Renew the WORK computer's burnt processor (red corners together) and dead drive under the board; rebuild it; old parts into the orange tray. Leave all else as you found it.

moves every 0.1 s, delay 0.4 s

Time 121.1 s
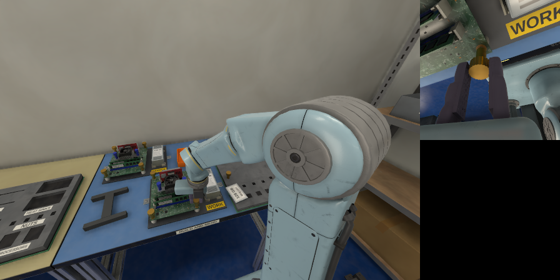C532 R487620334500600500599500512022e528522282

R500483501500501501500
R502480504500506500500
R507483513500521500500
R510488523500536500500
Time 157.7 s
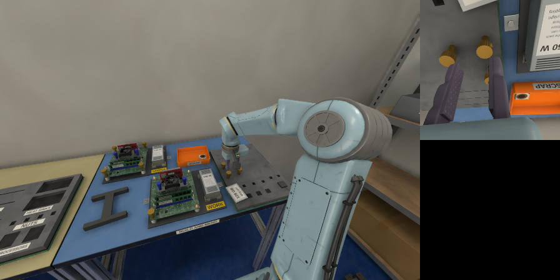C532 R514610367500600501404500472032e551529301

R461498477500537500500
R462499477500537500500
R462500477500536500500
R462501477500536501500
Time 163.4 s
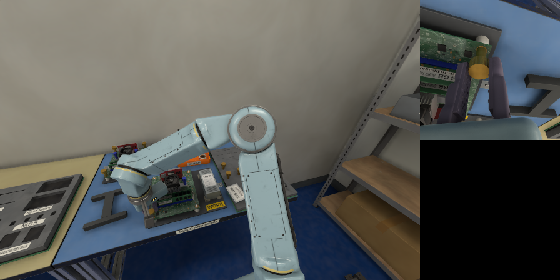C532 R445621321500600500437500422021e520540323

R505500501500450500500e506511514
R505500502500449500500e506511513
R504500503500450500500e506513514
R503500503500451500500e505516516
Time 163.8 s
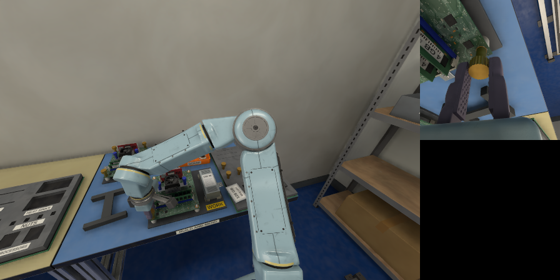C532 R447621320500600500512500401021e524544329

R503500504500451500500
R502500504500451500500e503511511
R501500504500452500500e502510510
R500500504500452500500e501509508
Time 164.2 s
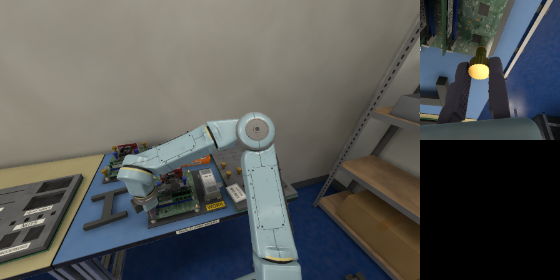C532 R448621321500600500577500436021e526549336

R499500504500451500500e500508507
R499500504500451500500e499508507
R498500504500451500500e498507506
R497500503500454500500e497511508
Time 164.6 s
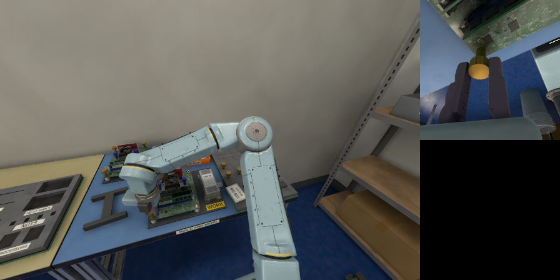C532 R449621323500600500600500505021e527555341

R497500502500461500500
R498500501500471500500e497506505
R499500501500483500500
hold
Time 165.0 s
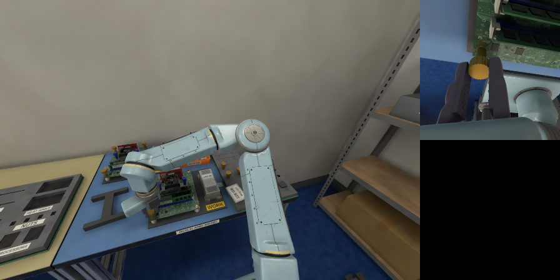C532 R448621325500600500571500571021e527558344

R500500500
hold
R500500500500500500510
R500500500500500500508
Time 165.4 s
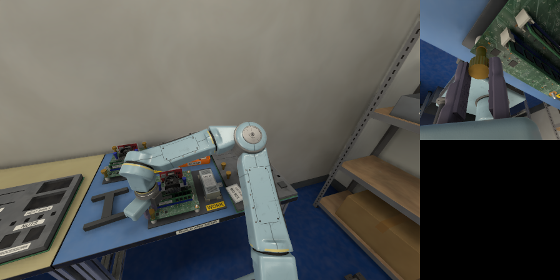C532 R448621325500600500541500591021e526562346

hold
hold
R500500500500503500500
R502500500500514500500
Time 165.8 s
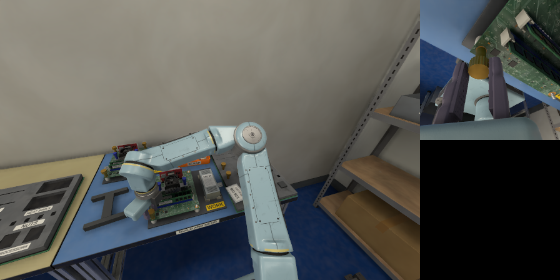C532 R448621325500600500541500591029e526562346

R504500500500526500500
R505500499500537500500e505476480
R504500497499545500500e503460464
R503498495500549500500e501467468
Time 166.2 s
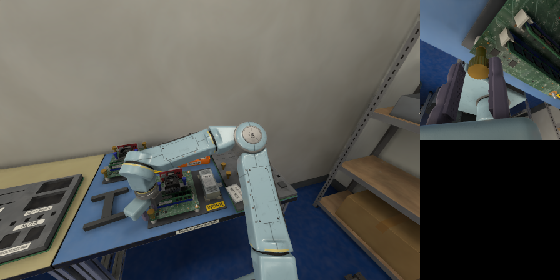C532 R448621325500600500545500589030e526561346

R502499495500550500500
R502500494500550500500
R501500494500549500500
R499500494500549500500e496488485
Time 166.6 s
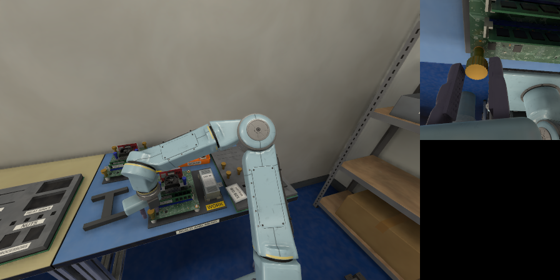C532 R449621325500600500587500549030e528551338

R497500494500551500500e494488485
R496500495500552500500e492487482
R496500496500552500500e491487481
R495500496501552500500e491488481
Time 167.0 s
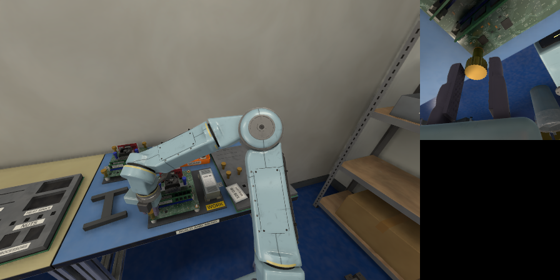C532 R450621322500600500597500476030e527544329

R494500497501553500500
R493500498500554500500
R494499500500553500500
R494500502500554500500e489494486
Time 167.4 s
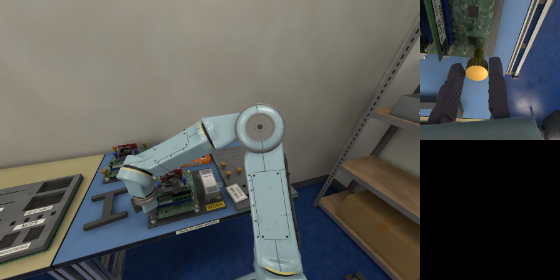C532 R448621320500600500551500414030e524538322

R494500503500555500500e490496488
R494500504500555500500e489496488
R495500504500554500500e490496488
R497500506500555500500e491496489
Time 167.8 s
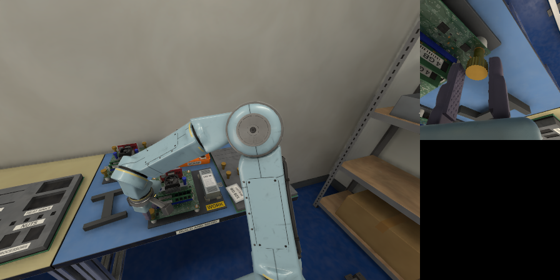C532 R446621319500600500473500404030e519534313

R498500507500556500500e492497489
R499500507500558500500e493497489
R501500506500557500500e494497490
R503500506500557500500
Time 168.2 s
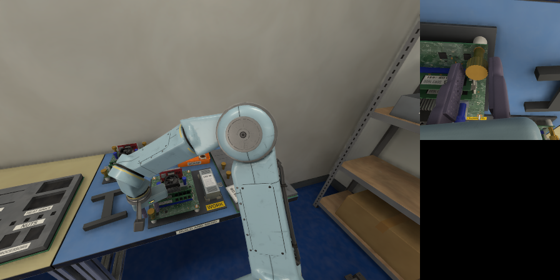C532 R443621321500600500410500455030e514532308

R504500506500556500500
R504500505500555500500
R505500504500555500500
R506500503500553500500
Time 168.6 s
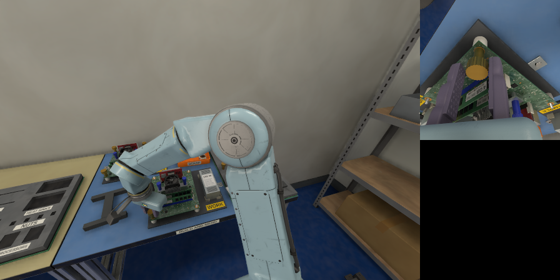C532 R443621324500600500408500540030e511530303

R506500501500550500500e501498492
R505500498500540500500e501498494
R503500497500527500489
R501500498500512500500
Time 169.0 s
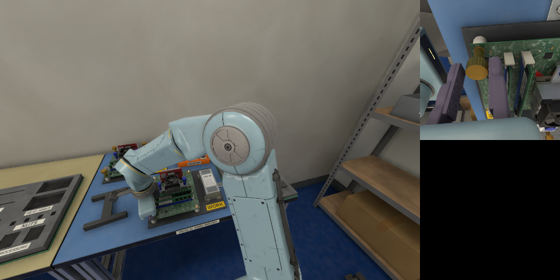C532 R445621326500600500469500595030e509529298

R500500499500503500500
R500500499500500500492
hold
hold
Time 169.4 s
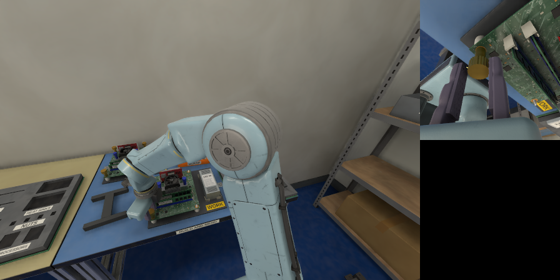C532 R447621325500600500521500598023e509528295

R500500500500500500504
hold
hold
hold
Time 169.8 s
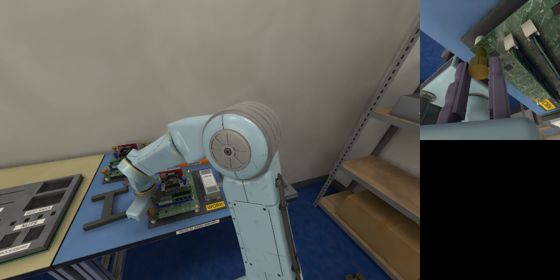C532 R447621325500600500522500598022e509528294

hold
R499500500500488500500
R498500500500474500500
R496500500500461500500
R496500499500452500500
R496500498500447500500
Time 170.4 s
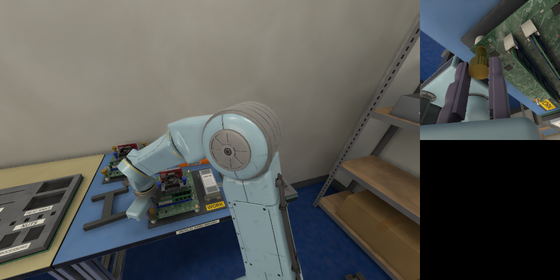C532 R447621325500600500520500598022e509528294

R496500497500446500500e505503512
R497500496500446500500
R497500496500445500500
R499500495500445500500
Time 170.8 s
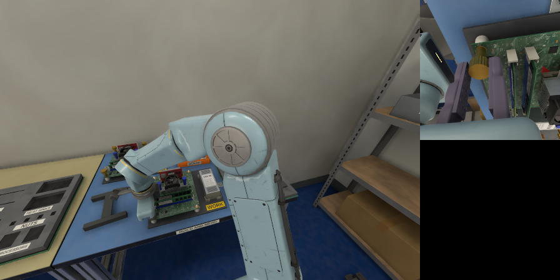C532 R445621325500600500458500591022e510529297

R500500495500445500500
R501500495500444500500e508504513
R502500495500443500500
R503500495500444500500
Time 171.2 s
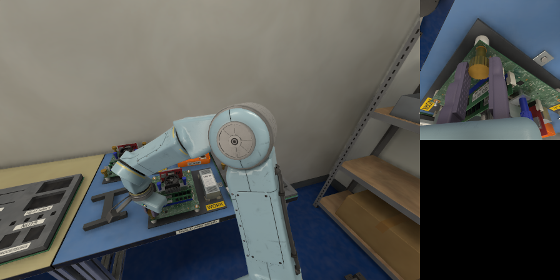C532 R444621323500600500405500530022e511530302

R504500496500444500500
R504500497500444500500e510506516
R505500498500446500500e511507518
R505500499500446500500e511508517
